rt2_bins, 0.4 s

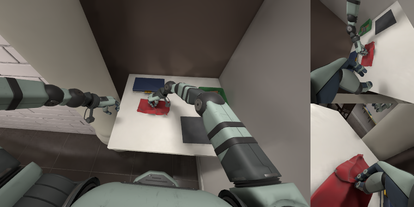R 574 57 18, -1 0 -100, 7 100 0, 0, tips 10 29 105, 20 39 104, 5 43 106, -8 36 47. L 431 247 152, 1 0 -100, -70 72 0, 24, tips 13 -21 104, 20 -58 106, 5 -58 105, -8 -34 56. Base. Head 5 54. Camera 128 8 670, 58 5 -81, 8 -100 0

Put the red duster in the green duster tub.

0 127 127 146 128 128 128 255 128 128 128 128 128 128 128 128 128 128 128 128 128 128 128 128 128 128 177 128 128 128 128 128 128 128 128 128 128 128 128 128 128 128 128 128
